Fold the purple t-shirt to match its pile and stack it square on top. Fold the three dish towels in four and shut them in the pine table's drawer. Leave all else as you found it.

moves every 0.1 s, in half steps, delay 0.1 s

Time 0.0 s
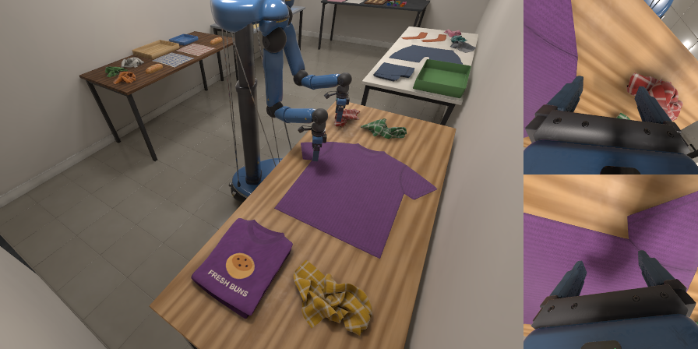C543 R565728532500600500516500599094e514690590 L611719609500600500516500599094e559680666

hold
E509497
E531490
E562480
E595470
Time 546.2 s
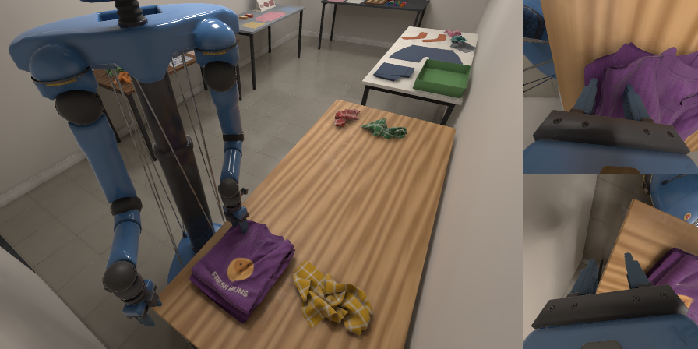C543 R408720331508600495507505600049e374678407 L469738422511599493578487439047e463676507

hold
L500504500502500501491
hold
hold
hold
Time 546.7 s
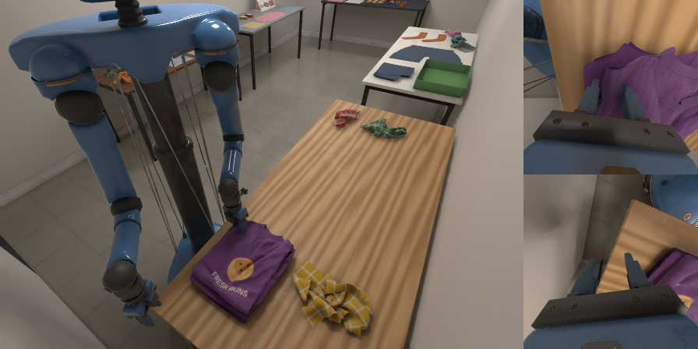C543 R408721331508600495507505600049e374678407 L470738422511599492578486439039e463676506

L498506504501500503492
hold
L498506504504500502497
hold
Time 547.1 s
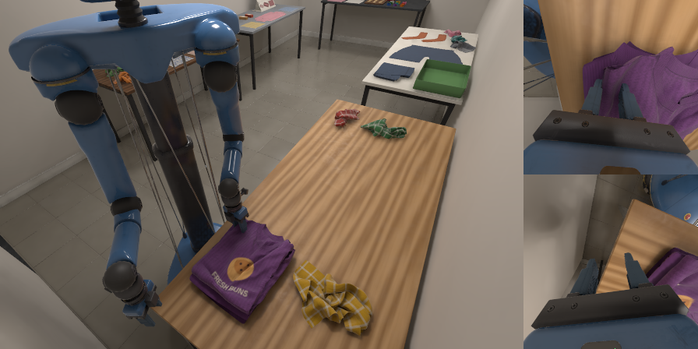C543 R408721331508600495507505600049e374678407 L470738422511599492578486439030e463676506

L496506505502500501490
L496506505501500503490
L498506505503500503492
hold
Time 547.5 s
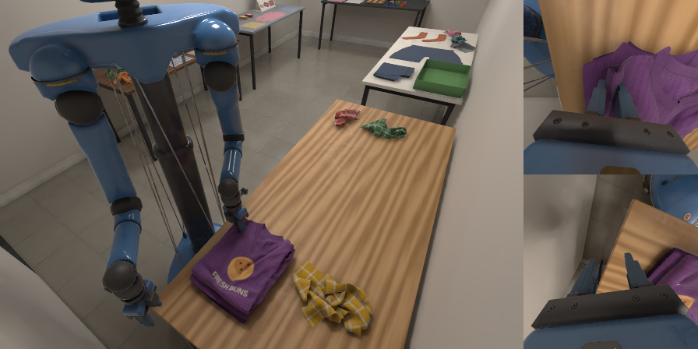C543 R408721331508600495507505600049e374678407 L470737422511599492578486439015e463676506

L498508504502500501493
hold
L498508505504500502495
hold
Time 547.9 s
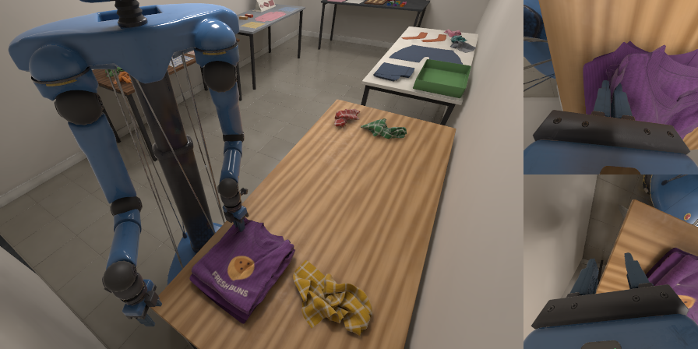C543 R407721331508600495507505600049e374678407 L470737422511599492578486439007e463676506

hold
hold
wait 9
L500502504
L500498504501500503500
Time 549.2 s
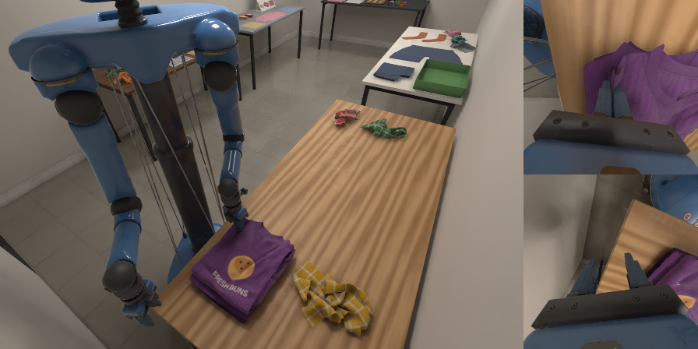C543 R407721331508600495507505600049e374678407 L469737422511599493578487439007e463677506

L498494505
L497492507
L497494507499500497500
L494498508496498494500
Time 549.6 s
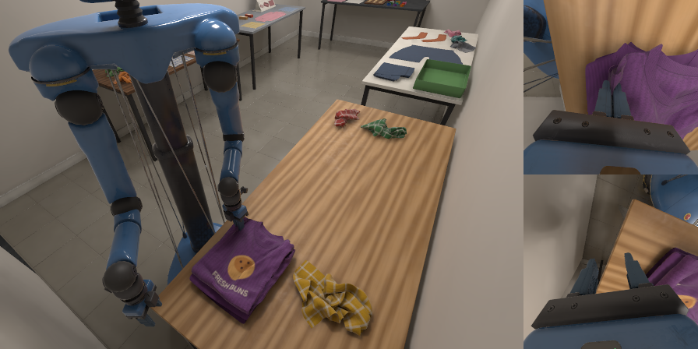C543 R408721331508600495507505600049e374678407 L469736423510599493578487439007e463676507

L493500510493496490500
L491500511492496490500
L491500511493496490500
L491500509493496490500
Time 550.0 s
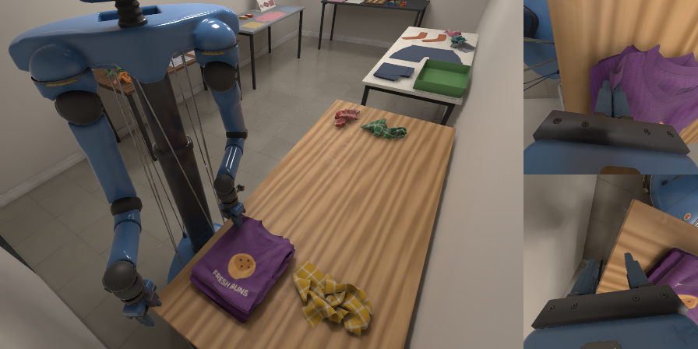C543 R408721331508600495507505600049e374678407 L468736425517598488578479441007e467675511

L491502509492496490500
L493506510491496491500
L495506506493496492500
L497504503495498496500
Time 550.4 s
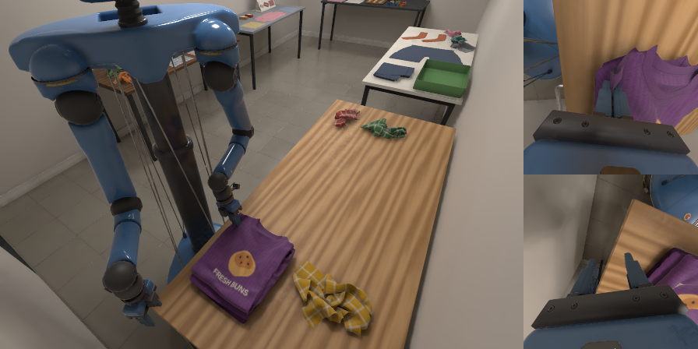C543 R408721331508600495507505600049e374678407 L466736427525595483578470445007e475673513

hold
L499500502
L499500502501500498500
hold
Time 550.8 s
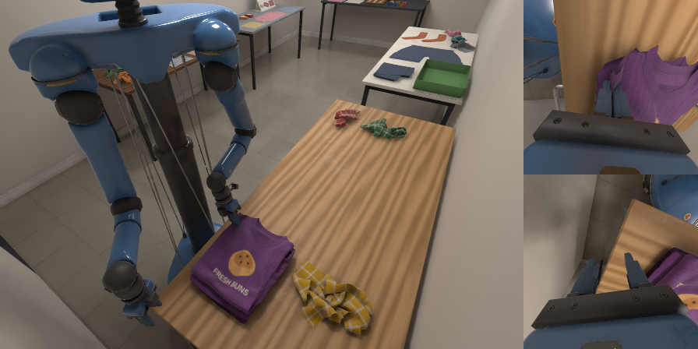C543 R408721331508600495507505600049e374678407 L466737427527594481578467447007e477673513

L500500500500500500500
hold
L499500502
L499500502500500500509
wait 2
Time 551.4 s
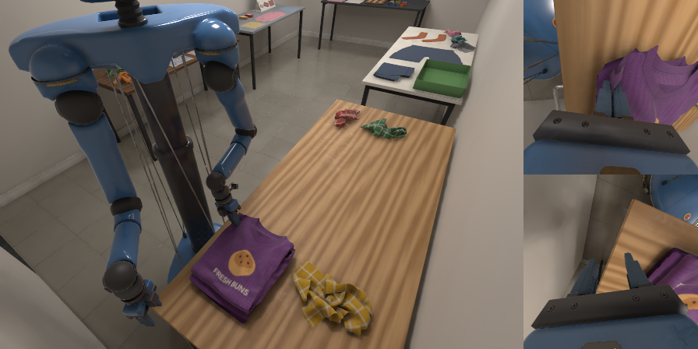C543 R408721331508600495507505600049e374678407 L465737427527594481578467447007e477673513

hold
L500500500500500500508
hold
L500500500500500500508
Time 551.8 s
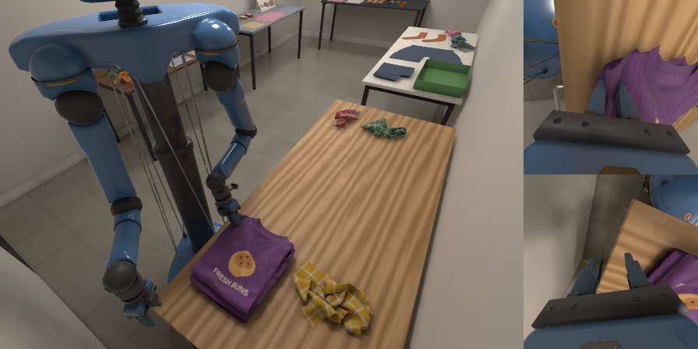C543 R408721331508600495507505600049e374678407 L465737427527594481578467447024e477673513

hold
L500498500500500500506
hold
L500500500
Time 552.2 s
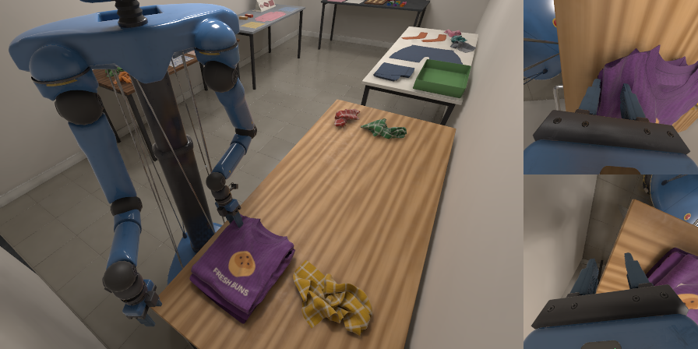C543 R408721331508600495507505600049e374678407 L465737427527594481578467447038e477673513

hold
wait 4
L492484503
L486464507500500500503
L491446505501500503500
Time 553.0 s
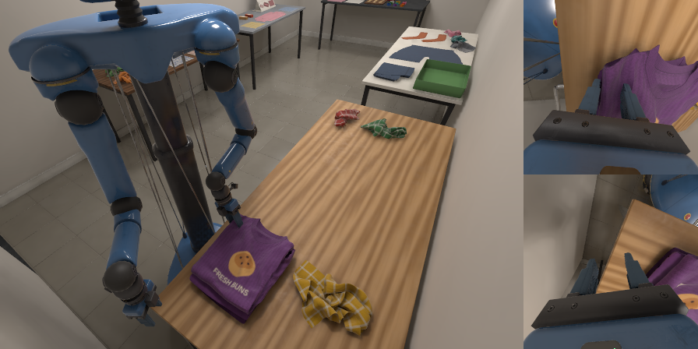C543 R408721331508600495507505600049e374678407 L465735428527594481578467447038e478673513

L501436503504502506505
L513438501508504510500
L523450497510504511500
L533464495
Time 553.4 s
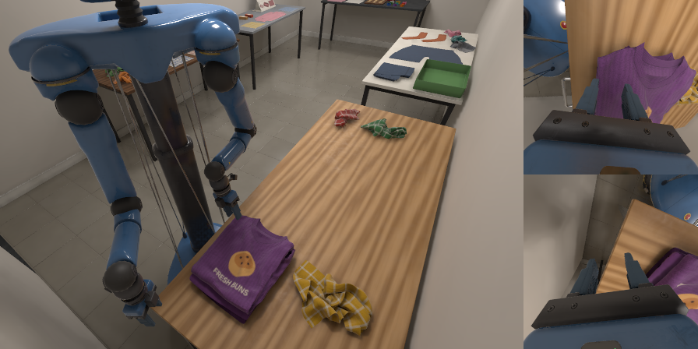C543 R408721331508600495507505600049e374678407 L466721428521597485578474444043e472673514

L538474498
L544480500
L550482501498498499500
L555484500499498497503
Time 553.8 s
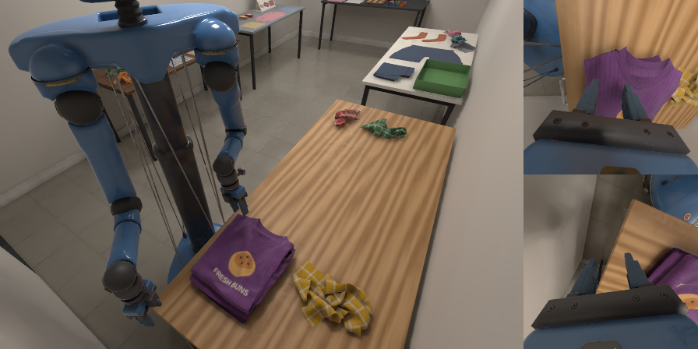C543 R408721331508600495507505600049e374678407 L473716428520597486579476443043e464673515

L558486502501498498500
L564486505
L570488505498498499500
L576490508
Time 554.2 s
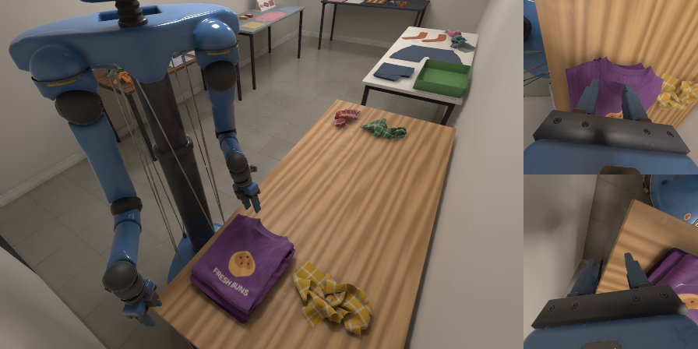C543 R408721331508600495507505600049e374678407 L486713428520597486579476444043e452674511

L582492508
L585492510501498498500
L590494510
L595496512
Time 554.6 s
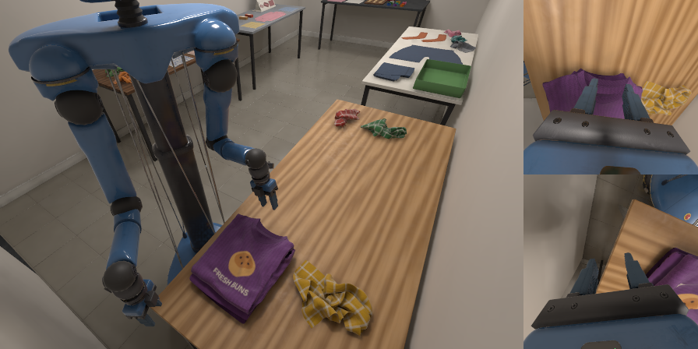C543 R407721331508600495507505600049e374678407 L504711430520597485580475445046e444677498

L597496513501498498503
L579498509
L556500508
L527498503
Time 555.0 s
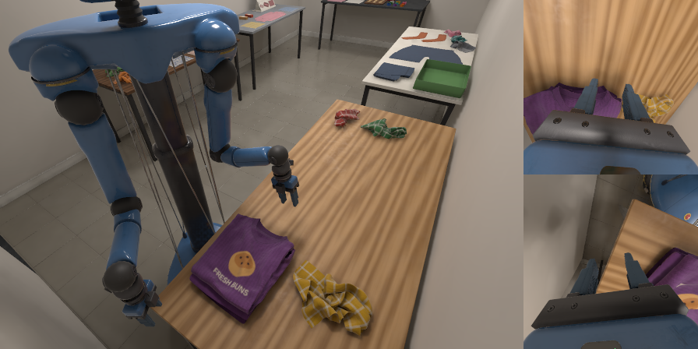C543 R408721331508600495507505600049e374678407 L524710432521597486580475446049e450681484

L506498501
hold
hold
L500500500498500499500
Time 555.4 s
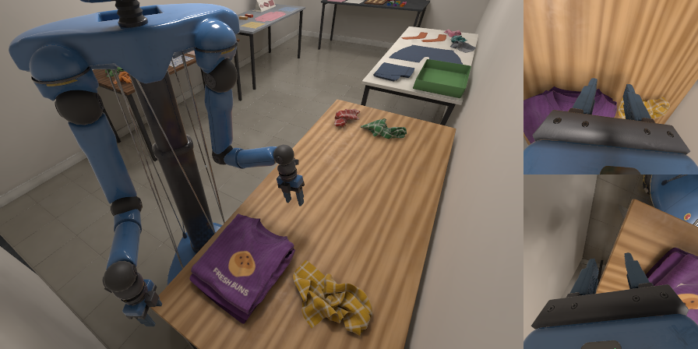C543 R408721331508600495507505600049e374678407 L528710433521597486580475446049e452681482

hold
hold
hold
B500500501
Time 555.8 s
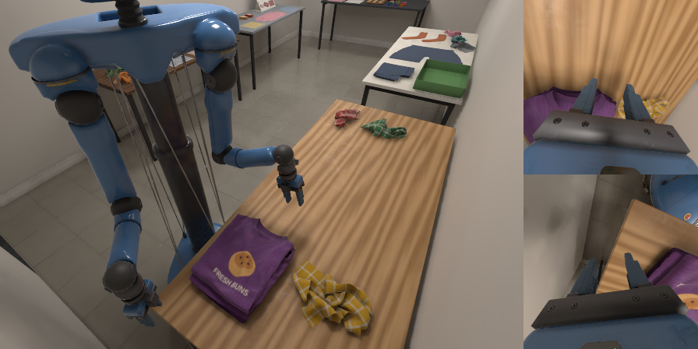C543 R408721331508600495507505600049e374678407 L528710433521597485580474446049e452681482

B501500507
B503499520
B505499534
B507499547
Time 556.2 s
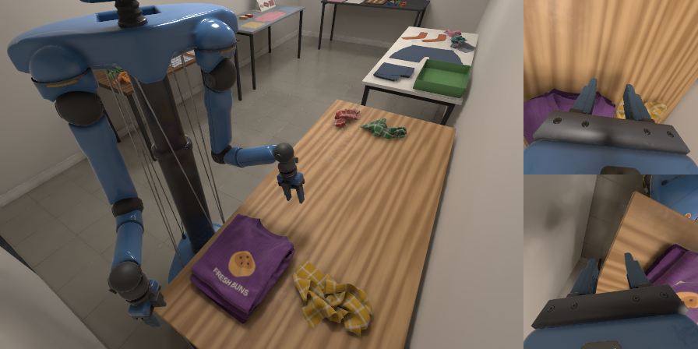C543 R416720330509599495501505600049e378678404 L530710439522597486583474451049e451681483

B508499557
B509499564
B509499569
B510499571
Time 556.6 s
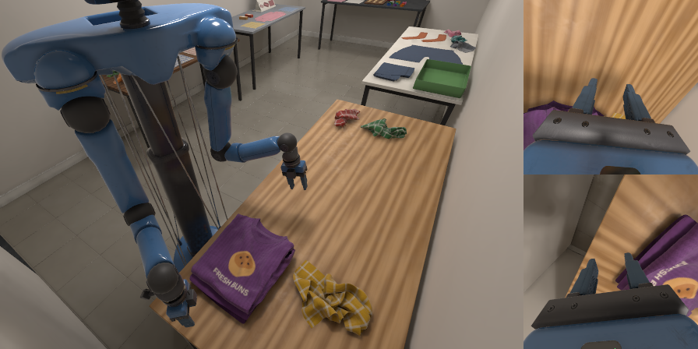C543 R440721330509600497485505599049e389678398 L535710457524597490590474465049e450681487

B510499570
B509499567
B508499560
B507499551
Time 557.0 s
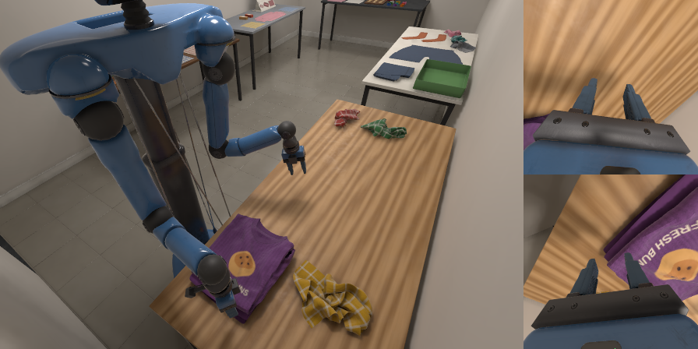C543 R471721337510600499464505593049e406678392 L536710481526597496595474485049e447681492

L498498501 B505499540
B503499527
B502500513
hold
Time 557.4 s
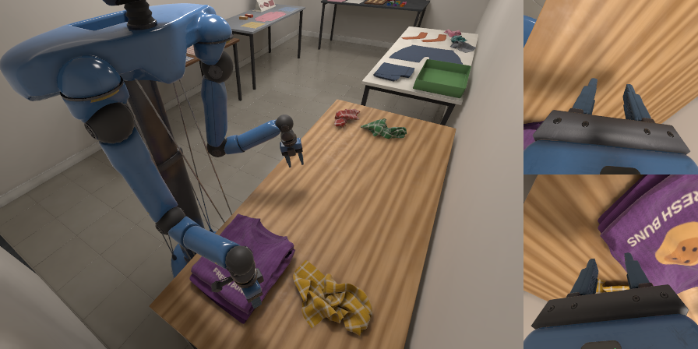C543 R486721343510600500454505589049e418678390 L535710493526597498596474496049e445681495

hold
hold
hold
R503496498497492499500 L504500481500506500500
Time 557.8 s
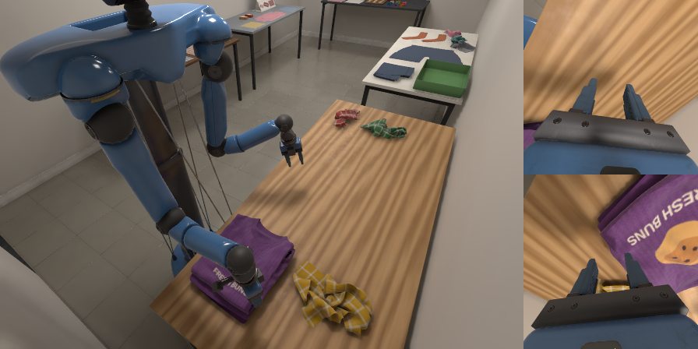C543 R486721343510600500454505589049e418678390 L535710493526597498596474496049e445681495

R507490496493484500500 L506500459498514501497
R512486492490476500500 L510500440498520501500
R517486489490470500500 L514498425498524501500
R518484488488468501500 L514498421497526502500
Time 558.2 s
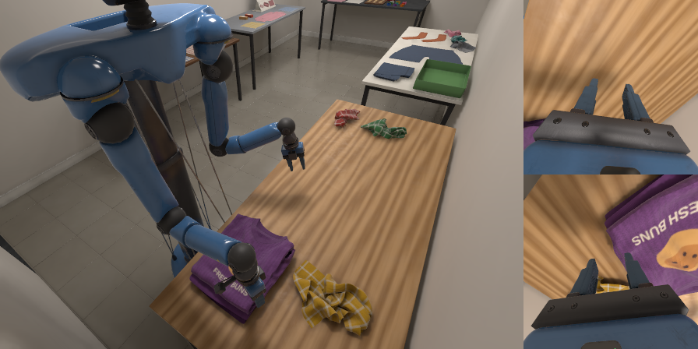C543 R488718342511599496442510581049e418678390 L537710483525597495595475485046e447681496

R520484487487466499497 L513500419496526501500
R520484487487466499500 L510500418496526501500
R521486488487468499500 L508498419497526502497
R524488489487468499500 L508498419497526502500
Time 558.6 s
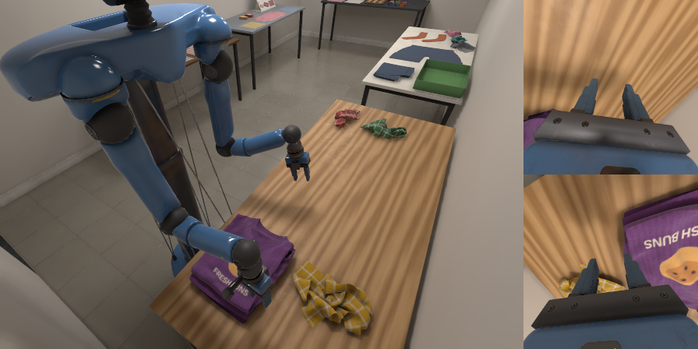C543 R492715339513599489423517562046e421677389 L539710465522597488591475466043e455682496

R525490488487468499500 L507500418498526501500
R527490486488468501500 L507500418498528501500
R527492486488468501500 L505498419496526501497
R527496486487468499497 L503498418497524502500
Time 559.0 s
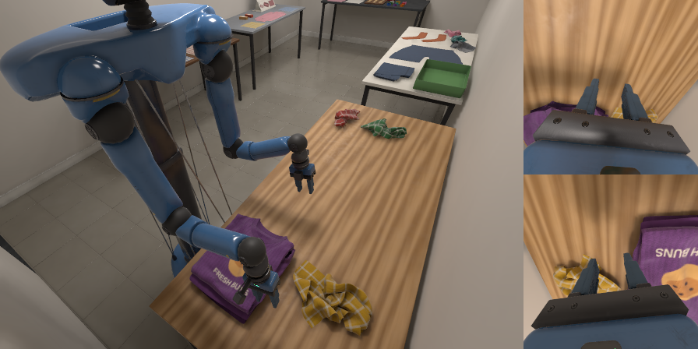C543 R498713336516597484410521539046e424676388 L541710446518597483582476449040e463682492

R527496486488468501500 L501498417498524504500
R531496489489468505500 L501500420498516508500
R535500491488468508495 L499502421501508512500
R539500493488470508500 L498502419501506512500
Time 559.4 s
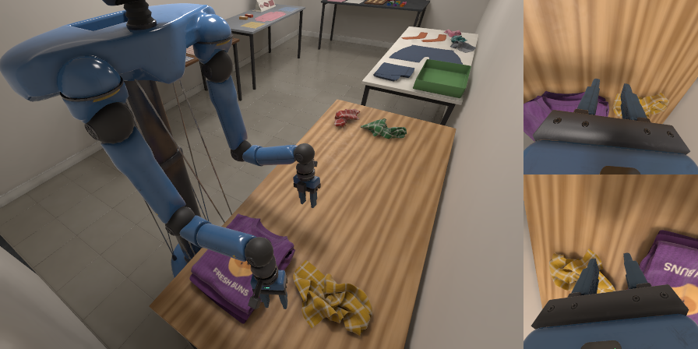C543 R505712333518596479403521513046e427675386 L541710428511597480575479437040e473680485

R540498495490470510500 L497502417502504513497
R544498497490468510500 L495502418503504512497
R548500499490468510500 L494502417502506513500
R552498501490470510497 L493502418502506513500
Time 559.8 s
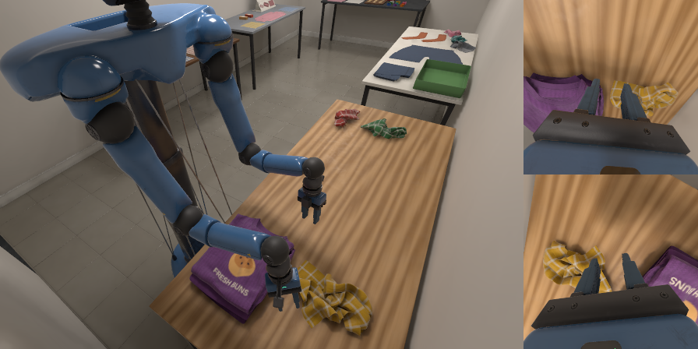C543 R516713332516596475402513484041e437670384 L540711407499598482574489434037e485674470

R554498502490470510495 L491502416501504512500
R557500502488468508500 L491504416501504512500
R556498503488470508500 L492504421502506513500
R544498504491476508500 L492502438502504511500
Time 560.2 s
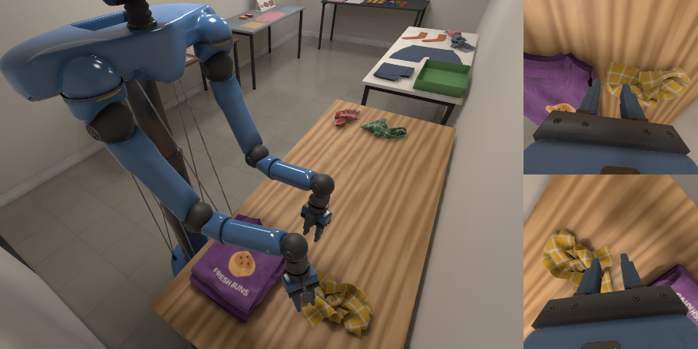C543 R527713332516595471407505463036e444666383 L539712390490598484572497431037e490668460

R530498501495484506500 L492500457501502504500
R516498502498492501500 L495500479499502503500
R504498502499498498500
hold
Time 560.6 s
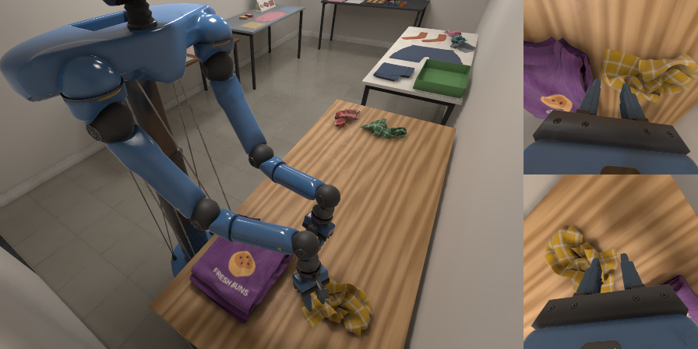C543 R533712332516594470411500454036e451661382 L538712382485598486571501430037e495662452

hold
hold
hold
R500504500 L500504500
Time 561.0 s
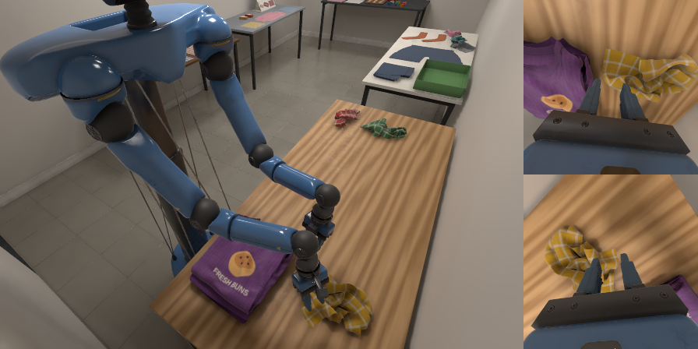C543 R533712333516594470411500454036e450661382 L538712383485598485571500430037e495662452

R498516501e500518500 L500516500e500518500
R498532501e500536500 L500534500e500536500
R500544500e500544500 L500544500e498544501
R502548499e500542500 L500548500e498544501
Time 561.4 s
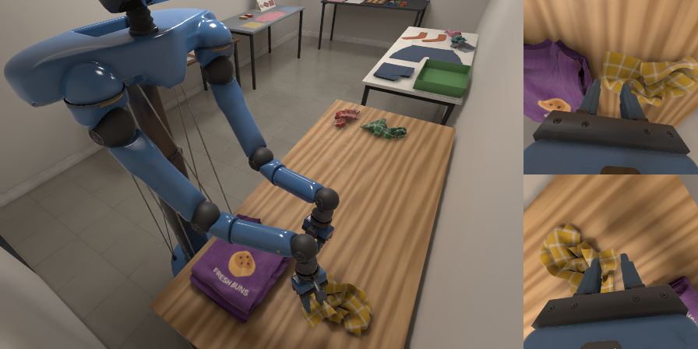C543 R533718333516594470411500454036e450665383 L538718383485598485571500430037e495666452

R500546500e500542500 L500546500e498542501
R500536500e500540500 L500536500e500540500
R500518500e500532500 L498518501e500532500
L498504501
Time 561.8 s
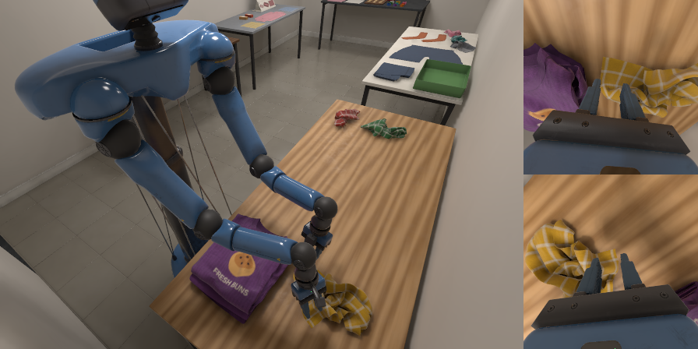C543 R533727333516594470411500454036e450676382 L538727383485598485571500430037e495677452

hold
hold
hold
hold
R502510503504498502500 L499512498502500496500
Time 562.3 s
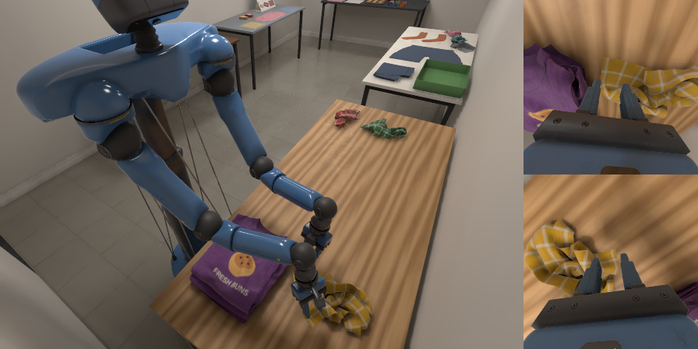C543 R533727333516594470411500454036e450676382 L538727383485598485571500430037e495677452

R505522504508496504497 L497522499505500494497
R507530503509494506500 L497532499509500492500
R508538504512494507500 L499540498510500490500
R506542505512494507500 L500542500509500489500
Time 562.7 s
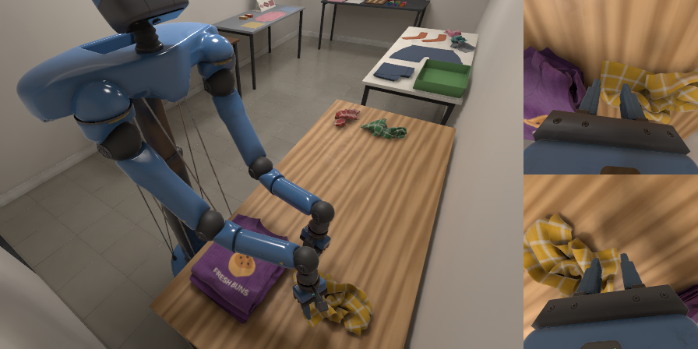C543 R534731333514596474413500451036e453674381 L537732382489599489571500430037e493677451

R504542502511494505500 L500542500508500490500
R499540503507496503500 L500542500
R498538501 L500540500
R500532500 L498532501
